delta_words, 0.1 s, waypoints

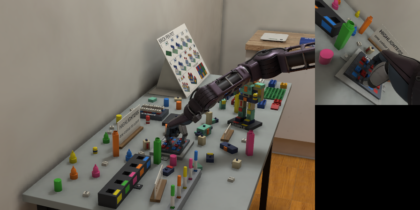R 70 705 1527, 1 100 1, -94 1 35, 16, tips 13 20 104, 13 60 105, 5 37 58, -9 34 51, -19 34 46. Base. Camera 1519, 0 35 94, 100 -1 0

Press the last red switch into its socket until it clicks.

R right 1 up 8 close 1t500500500i500498500m500500503r500499504l500500502 B500500500
